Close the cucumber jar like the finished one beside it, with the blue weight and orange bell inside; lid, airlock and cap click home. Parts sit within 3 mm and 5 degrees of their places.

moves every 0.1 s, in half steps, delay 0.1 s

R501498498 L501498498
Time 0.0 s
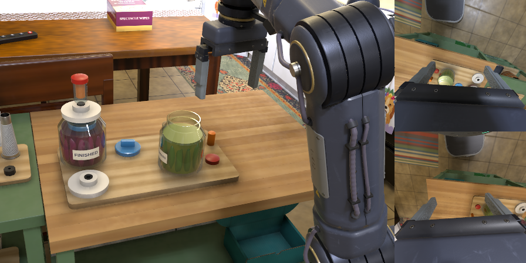C531 R588593472500600500415500448110e661536446 L522587439500600500415500448110e541537363

B505499496
B517496486
B533492473
L501502508 B546489462
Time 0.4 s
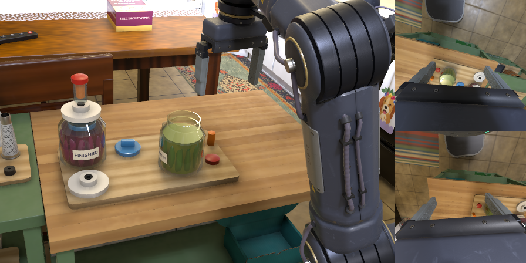C531 R589592479500600500413500451110e661536450 L522586448500600501413500451110e538537373

B552487457
B552487457
R504500498 B544489464
B530493475
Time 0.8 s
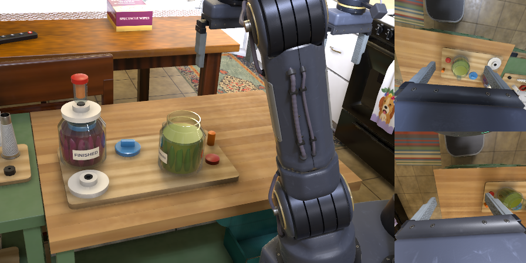C531 R594593504500600499408500461110e663536465 L524587481500600499408500462110e532537402

B515497487
hold
hold
hold
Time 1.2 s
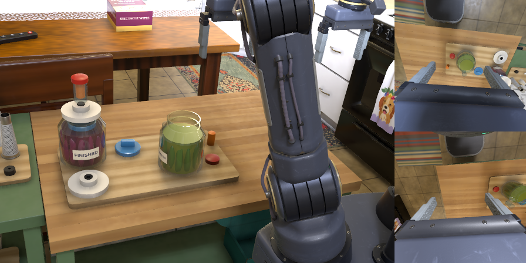C531 R596592506500600500407500463110e664536467 L526587484500600500407500464110e531537407

hold
hold
hold
hold
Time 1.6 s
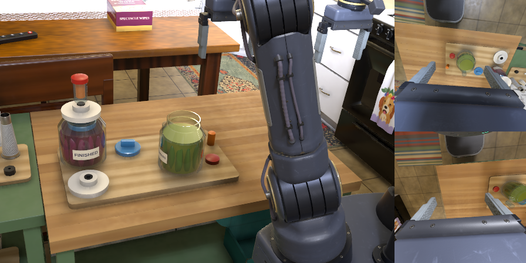C531 R596593507500600500407500464110e663536468 L525587485500600500407500464110e531537408

L489504504500494500460
L478514513500486500460
L460536523500476500460
L447554530500468500460
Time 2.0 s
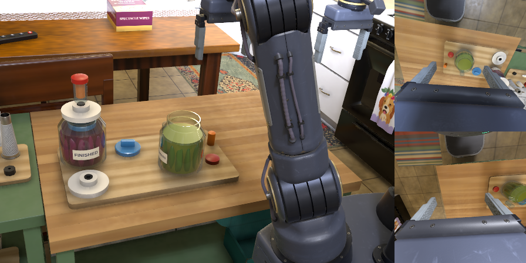C531 R596593507500600500407500463110e663536467 L522589487500600500409500458099e531537409

L440566533500464500460
L439570534502464501460
L442572534502464501460
L442572534502462501467
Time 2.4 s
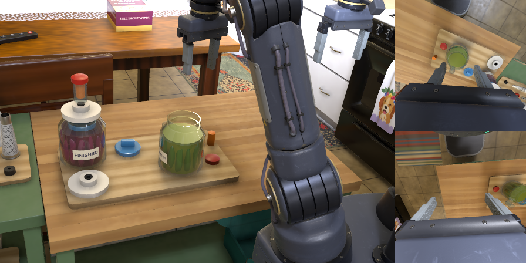C531 R596593507500600500407500463110e663536467 L508605495501600500425500434047e528539420

L442572534502462501500
L443572532502462501500
L445574533500464500500
L445572533500464500500
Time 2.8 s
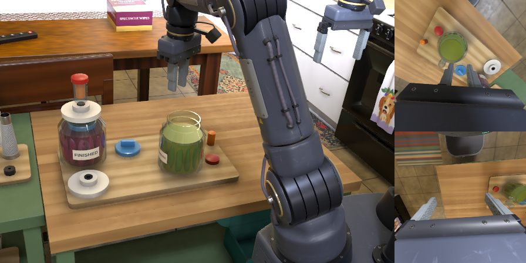C531 R596593507500600500407500463110e664536467 L498618501500600500443500418029e525542428

L445572533502462501500
L443574532502462501500
L444574531502464501500
L444576531502462501500
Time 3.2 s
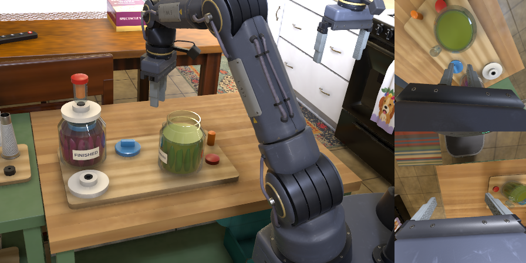C531 R596593507500600500407500463110e664536467 L484636509501600500469500405029e519551444

L447574530502462501500
L446576532500462500500
L449574531500464500500
L451574528502466501500
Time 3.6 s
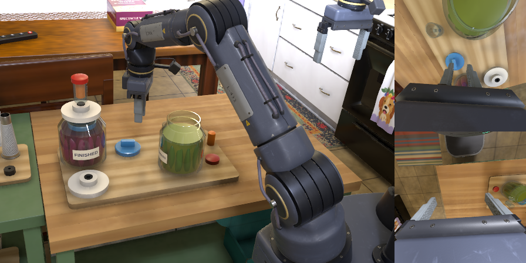C531 R596593507500600500407500463110e664536467 L474649515501600500492500400029e515559453

L464562521502472501500
L478542513502480501500
L491518506
L497504500
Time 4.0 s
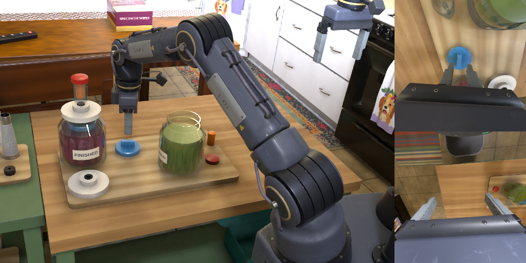C531 R596593507500600500407500463110e664536467 L467661519501600500511500401029e510571461

hold
L503498500
L503500500
L503510500
L504522501500498500500
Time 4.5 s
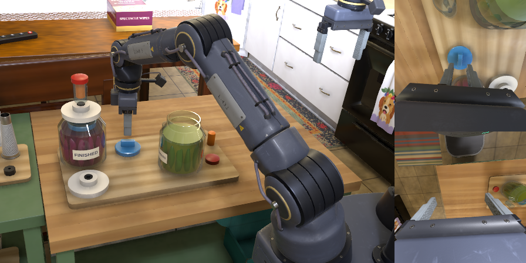C531 R596593507500600500407500463110e664536467 L467662519500600500510500401029e510571462

L504536501
L502544501
L501542498499500502500
L501528498
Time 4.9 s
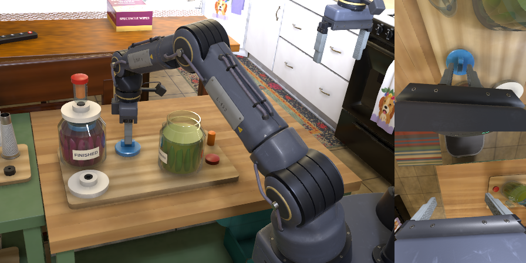C531 R596593507500600500407500463110e664536467 L467670520500600500511500401029e509574463

L502516497
L501504498
hold
hold
hold
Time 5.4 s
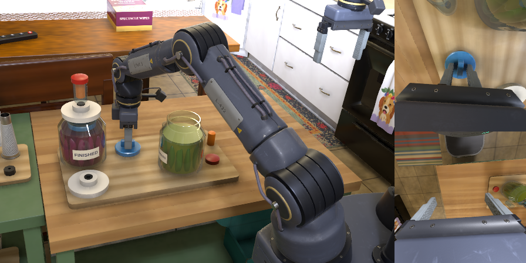C531 R596593507500600500407500463110e664536467 L467673520500600500511500401029e509576465

hold
L503496500
hold
L502496497
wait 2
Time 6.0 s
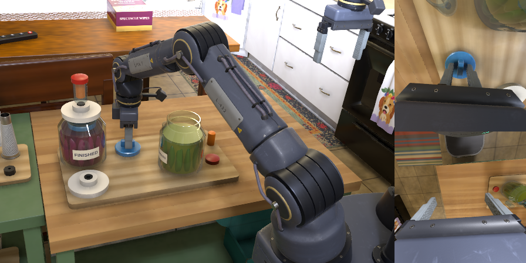C531 R596593507500600500407500463110e664536467 L468672519500600500511500401029e509576464

L501498498500500500471
hold
hold
hold
hold
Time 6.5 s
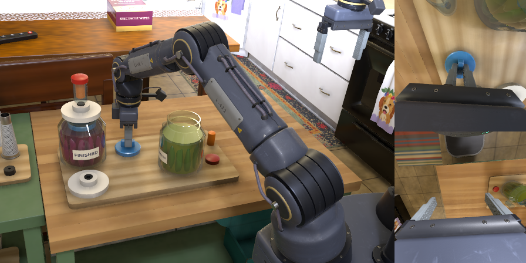C531 R596593507500600500407500463110e664536467 L467672519500600500511500401012e509576464

hold
L503496500
L503480500
L504460498
L505430496
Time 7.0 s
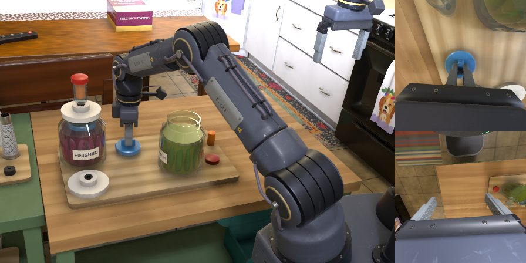C531 R595593507500600500407500463110e664536467 L468669520500600500511500401011e510574464

L512406494
L520394493
L530394487
L539402485
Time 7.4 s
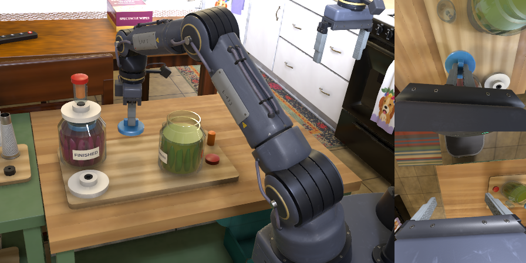C531 R596593507500600500407500463110e664536467 L471649518500600500511500401011e515564458

L549406482
L560416477
L571424473
L581440469
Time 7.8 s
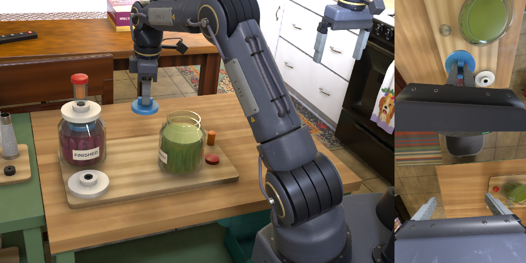C531 R596593507500600500407500463110e664536467 L483632514499600500511500401011e522552449

L588456466
L595480464
L591500466
L564520475
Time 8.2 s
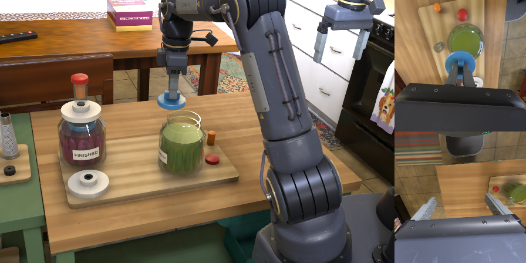C531 R596593507500600500407500463110e664536467 L499627508499600500511500401011e528545440

L536528485
L515520494
L507506498
hold
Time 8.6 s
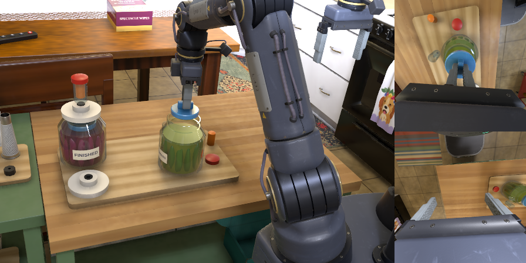C531 R596593507500600500407500463110e663536467 L506631506500600499511500401011e530543437

hold
L500516500
L499538502
L500556500
L500560500
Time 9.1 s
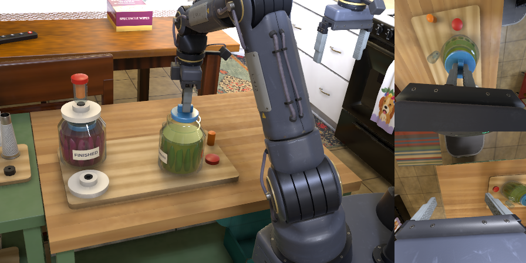C531 R596593507500600500407500463110e664536467 L506635506500600499511499401011e530543439

L500550497
L501532498
L502514497
hold
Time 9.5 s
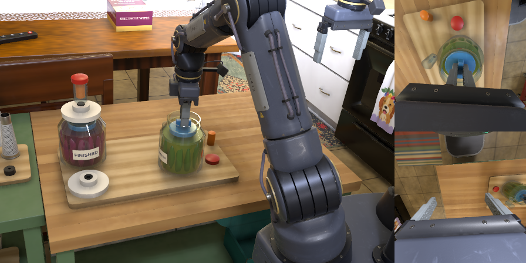C531 R596593507500600500407500463110e664536467 L506646506500600499511499401011e529546444

hold
L501500498500500500512
hold
hold
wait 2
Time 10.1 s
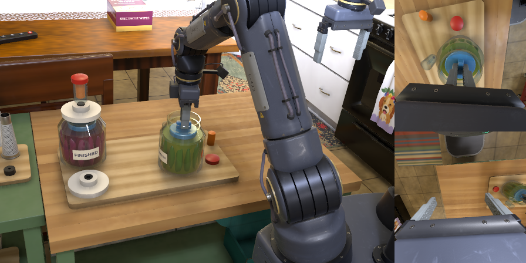C531 R596593507500600500407500463110e664536467 L506646506500600500511500401012e529546443

hold
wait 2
L501480498
L500460497500502500500
L489438494502508501500
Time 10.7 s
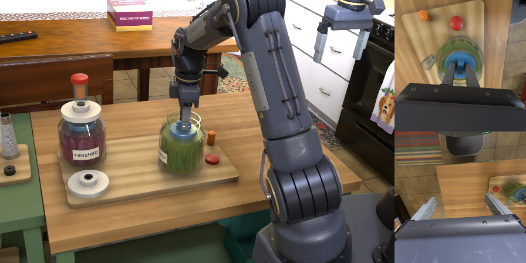C531 R596593507500600500407500463110e664536467 L506646506500600499511499401023e529546443

L476434485500514500539
L449454471500522500500
L423488459500528500500
L408514453500530500500
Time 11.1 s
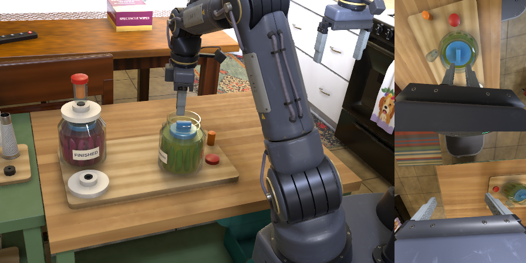C531 R596593507500600500407500463110e664536467 L498634502500600500499500400024e526544436

L412528454500530500500
L412536454500532500500
L414542455500532500500
L415546456500532500500
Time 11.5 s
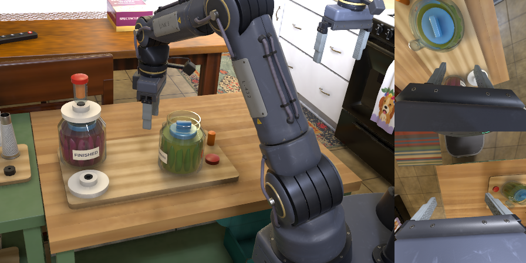C531 R596593507500600500407500463110e664536467 L482639494500600500480500402062e521546435

L418550456500532500500
L418550456502532501500
L420552457502532501500
L423554459502532501500
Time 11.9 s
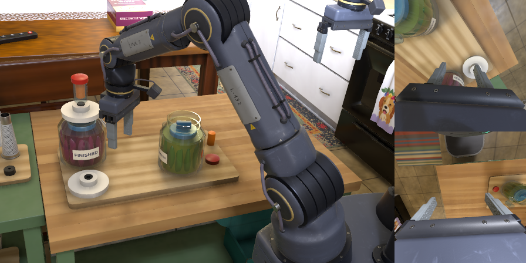C531 R596593507500600500407500463110e664536467 L464649485501600500458501409062e512552436

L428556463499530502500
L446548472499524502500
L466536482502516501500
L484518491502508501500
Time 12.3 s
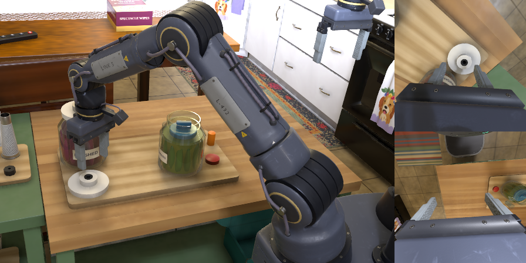C531 R595593507500600500407500463110e664536467 L450661477501600500440500420062e502561437

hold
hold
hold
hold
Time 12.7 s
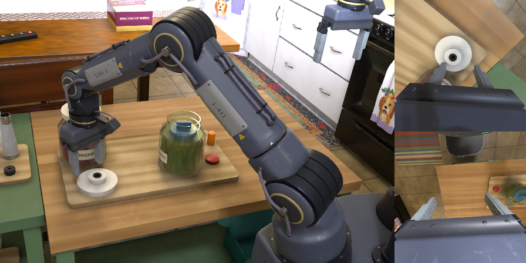C531 R596593507500600500407500463110e664536467 L447664476500600500437501422062e500562437

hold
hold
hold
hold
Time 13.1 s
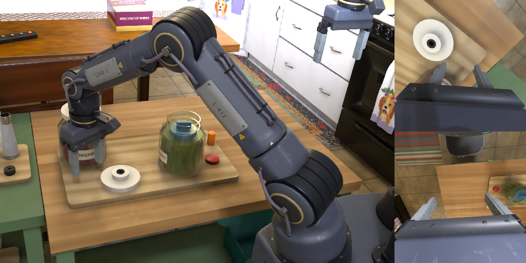C531 R595593507500600500407500463110e664536467 L447663476500600500437501422062e500562436

L512488501500498500500
L524478505500494500500
L548474516500488500500
L572482527499484502500
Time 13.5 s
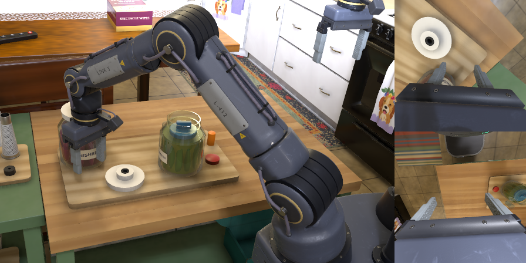C531 R595593507500600500407500463110e664536467 L450661477500600500440501420062e503559436

L585496530499484502500
L584508528500484500500
L562516521500486500500
L538518513500490500500
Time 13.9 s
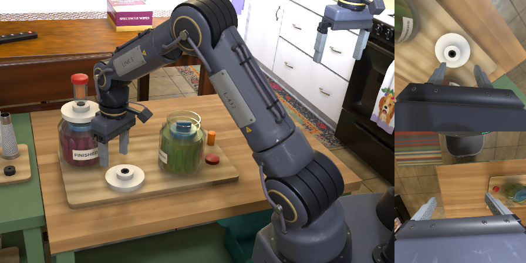C531 R596593507500600500407500463110e663536467 L465661483500600500448500414062e509555438

L519514504
L507504500
hold
hold
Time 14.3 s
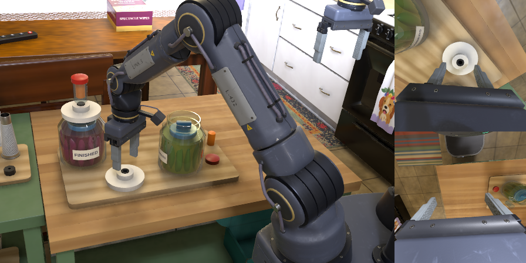C531 R596593507500600500407500463110e664536467 L470663485500600500452500412062e510555440

L501508498
L500520500
L500534500
L500542500
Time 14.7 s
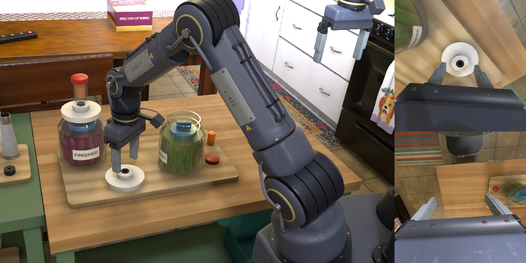C531 R596593507500600500407500463110e664536467 L469666485500600500452500412062e510556440

L502538497
L503526500
L503514500
hold
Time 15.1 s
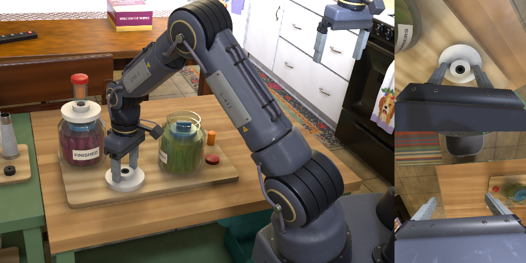C531 R596593507500600500407500463110e664536467 L469674485500600500452500412062e507560444

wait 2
L501496498500500500460
L501498498500500500460
L501498498500500500460
L503498500500500500460
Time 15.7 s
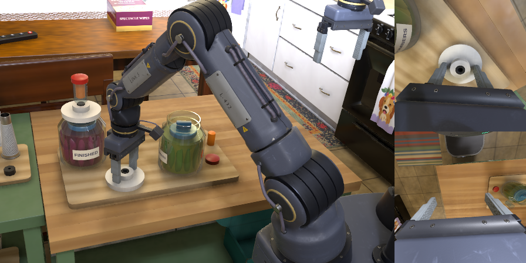C531 R596593507500600500407500463110e664536467 L469674485500600500452500412047e507560444

L503498500500500500460
L503498500500500500490
L501488498500500500490
L501470498500500500490
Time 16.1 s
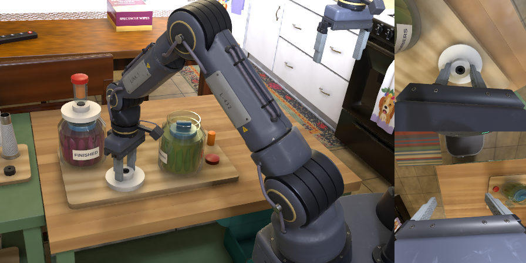C531 R596593507500600500407500463110e664536467 L469674485500600500452500412042e507559444

L503442500
L506414502e521464463
L512396504
L517392508
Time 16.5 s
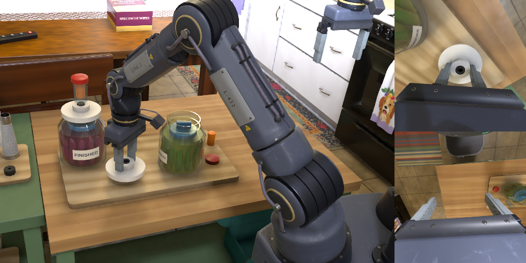C531 R596593507500600500407500463110e664536467 L470661485500600500452500412042e511553437

L528394513
L536400519
L546408525
L559418532
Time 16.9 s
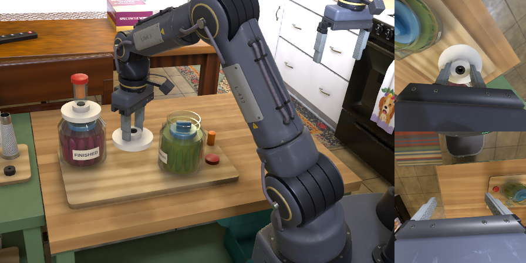C531 R596593507500600500407500463110e663536467 L476640489500600500452500412042e518546431

L574434538
L583454546
L588480549
L594500551
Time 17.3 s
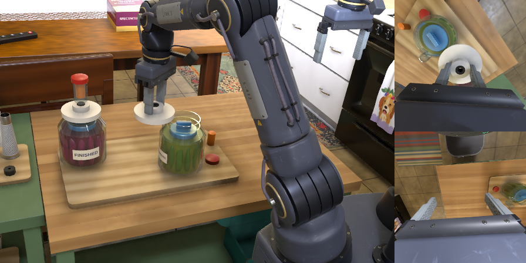C531 R596593507500600500407500463110e663536467 L491628497500600500452500412042e524543431

L579518542
L552524527
L529522515
L514510505
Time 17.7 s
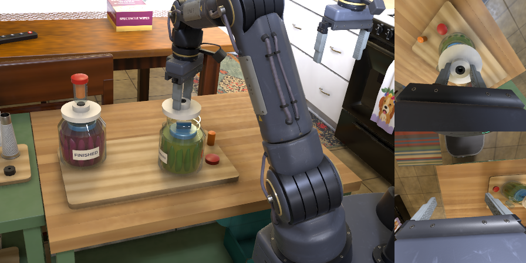C531 R596593507500600500407500463110e663536467 L504632505500600499452499412042e526544436

hold
hold
hold
hold
L498510499
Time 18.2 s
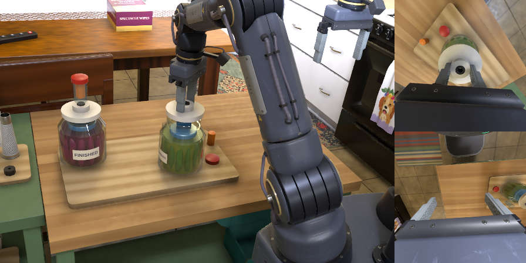C531 R596593507500600500407500463110e664536467 L505632506500600500452500412042e526544436

L498520499502500501500
L500526500
L501524498
L501522498
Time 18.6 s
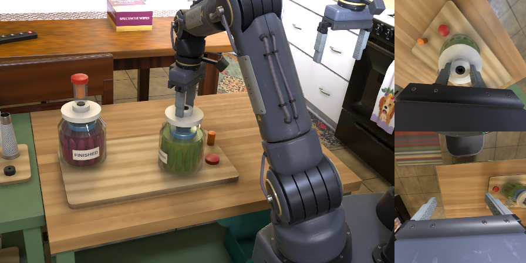C531 R596593507500600500407500463110e664536467 L505637506500600500452500412042e526544437

L501520498
L501518498
L501522498
R500500500 L501522498
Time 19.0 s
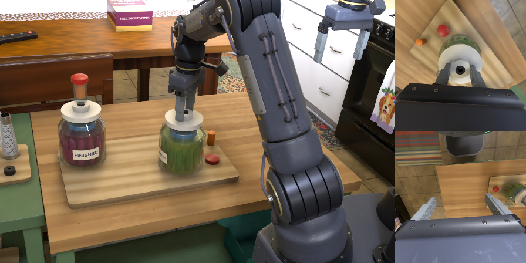C531 R596593507500600500407500463110e664536467 L505639506500600500452500412042e525545439

L501520498
L501508498
L500498497
L500494497
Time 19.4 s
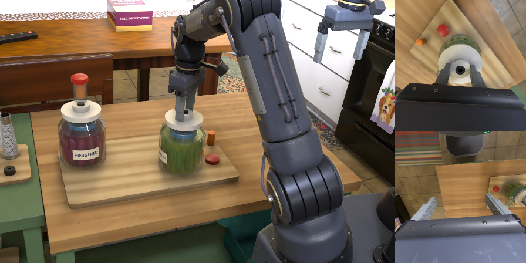C531 R596593507500600500407500463110e663536468 L505639506500600500452500412042e526545439

hold
hold
hold
L501494498500500500513
hold
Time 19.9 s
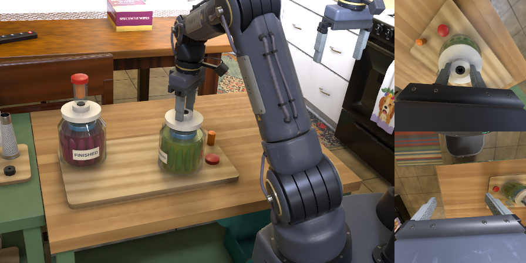C531 R596593507500600500407500463110e664536467 L505639506500600500452500412042e526545438

hold
hold
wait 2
L501500498
hold
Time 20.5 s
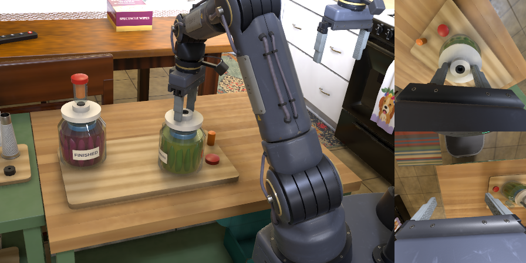C531 R596593507500600500407500463110e663536467 L505639506500600500452500412055e526545438

L501502498
hold
hold
hold
L501482498
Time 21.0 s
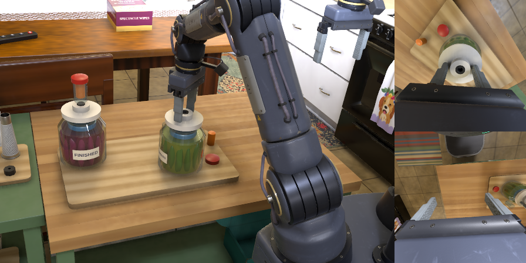C531 R596593507500600500407500463110e663536467 L505639506500600500452500412055e526545438

L498464503
L489448527
L480446553
L470468575
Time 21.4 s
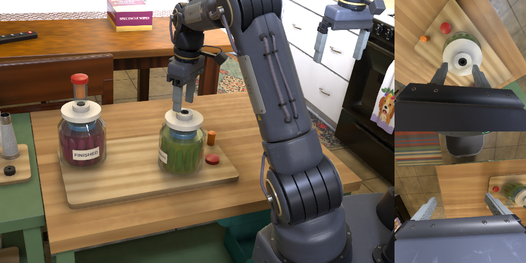C531 R596593507500600500407500463110e663536467 L503630511500600500452500412055e526546441

L466498585
L469538577
L477568560500502500500
L485590539
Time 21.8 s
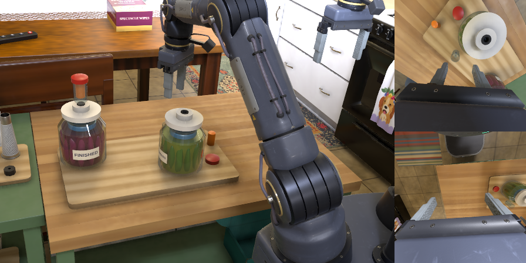C531 R596593507500600500407500463110e663536467 L497634526500600500452500412055e524553453

L490596523
L496578509
L499556502
L501526498
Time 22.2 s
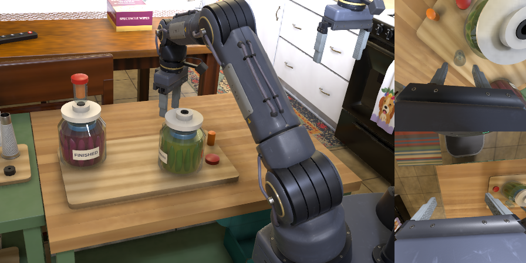C531 R596593507500600500407500463110e664536467 L495651530500600500451500413055e521563462

hold
L501500498
hold
L501500498
